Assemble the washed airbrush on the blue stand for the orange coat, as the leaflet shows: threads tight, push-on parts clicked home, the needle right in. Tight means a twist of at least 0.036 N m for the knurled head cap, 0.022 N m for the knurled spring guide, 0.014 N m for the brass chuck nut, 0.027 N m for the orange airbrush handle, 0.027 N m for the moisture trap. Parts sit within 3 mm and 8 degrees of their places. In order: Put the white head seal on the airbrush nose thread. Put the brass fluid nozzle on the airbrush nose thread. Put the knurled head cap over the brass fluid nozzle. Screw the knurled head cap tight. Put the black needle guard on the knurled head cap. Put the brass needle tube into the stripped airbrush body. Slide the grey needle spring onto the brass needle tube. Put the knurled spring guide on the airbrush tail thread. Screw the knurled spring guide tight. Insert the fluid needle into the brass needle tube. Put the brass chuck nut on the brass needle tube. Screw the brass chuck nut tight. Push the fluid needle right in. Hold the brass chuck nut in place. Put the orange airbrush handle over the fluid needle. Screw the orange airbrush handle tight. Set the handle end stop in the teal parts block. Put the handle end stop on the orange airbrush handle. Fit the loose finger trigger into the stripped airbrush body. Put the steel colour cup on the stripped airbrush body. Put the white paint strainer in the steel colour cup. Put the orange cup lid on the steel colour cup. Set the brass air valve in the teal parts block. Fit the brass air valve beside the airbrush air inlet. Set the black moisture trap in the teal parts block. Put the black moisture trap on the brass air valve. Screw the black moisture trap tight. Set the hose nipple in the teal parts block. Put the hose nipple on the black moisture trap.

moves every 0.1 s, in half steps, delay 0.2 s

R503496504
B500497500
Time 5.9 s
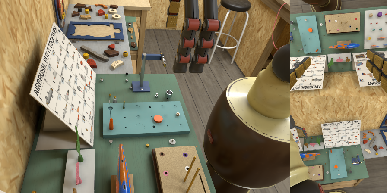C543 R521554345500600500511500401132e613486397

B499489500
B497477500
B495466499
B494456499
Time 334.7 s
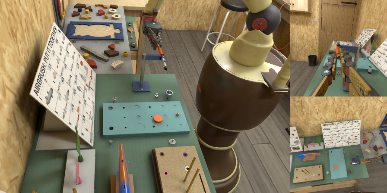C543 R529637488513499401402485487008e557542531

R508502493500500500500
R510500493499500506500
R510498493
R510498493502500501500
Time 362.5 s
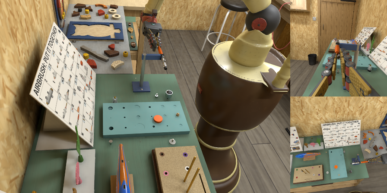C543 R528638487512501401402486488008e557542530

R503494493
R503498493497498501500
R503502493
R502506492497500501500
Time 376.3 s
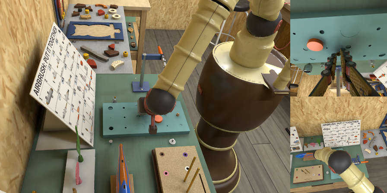C543 R517667413492578563401500487010e571531418

hold
hold
hold
hold
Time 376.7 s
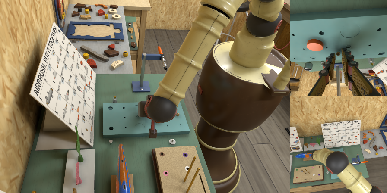C543 R517667413491574566401500487019e571534415

R502498501
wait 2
R501496503490498498500
R499494506479498497500
R500494509469500496500
R500492513460500497500
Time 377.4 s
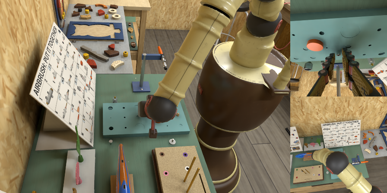C543 R517667413492575565401500487019e571534416

R501494516448500493500
R502496519438502491500
R500498518434502491500
R499498517435500492500
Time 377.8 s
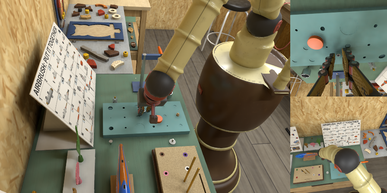C543 R517667414494590543401500486019e572522428

R499498517442500493500
R498500514450500494500
R498502510462502496500
R498504508473500496500
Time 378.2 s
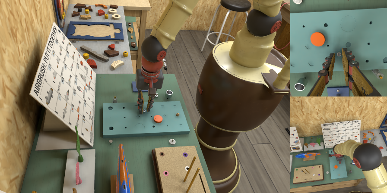C543 R517667418500600501401500487019e572513447

R500500504483500499500
hold
hold
hold
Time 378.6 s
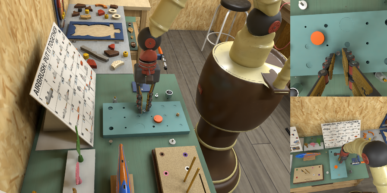C543 R516668419502598480401500487019e570513454

hold
R502498501
R502498501501500498489
R502498501
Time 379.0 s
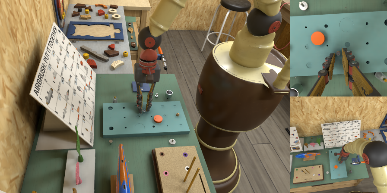C543 R516668419502598479401499487019e570513455

hold
R502498501
hold
hold
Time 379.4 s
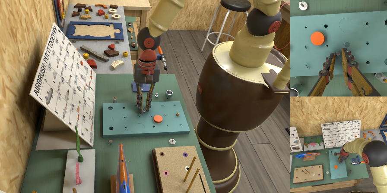C543 R516668419503598480401500487014e569514454

hold
R501496503499500502497
hold
hold
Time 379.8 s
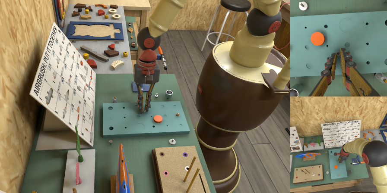C543 R516668419503598480401500487010e569514454

R504498502
hold
R504496502
R502492501
R502490501504500500500
R503492499513500501500
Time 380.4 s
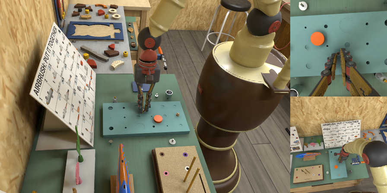C543 R516668419502598480401500487010e570514454

R504494495523500502500
R503494493531500504500
R502492490540500505500
R503492488550500506500
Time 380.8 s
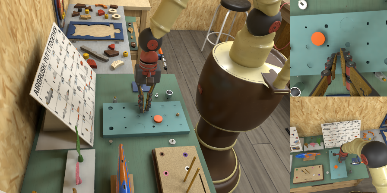C543 R516668418502599488401500487010e570513451

R501494487558500507500
R501496487564498510500
R501498487566498509500
R502496486564500510500
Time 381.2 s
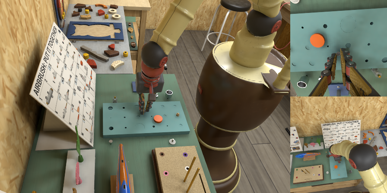C543 R517667416499598520401501487010e572516438

R501498487558500509500
R504496491549500508500
R504496495540498505500
R504496497531498505500
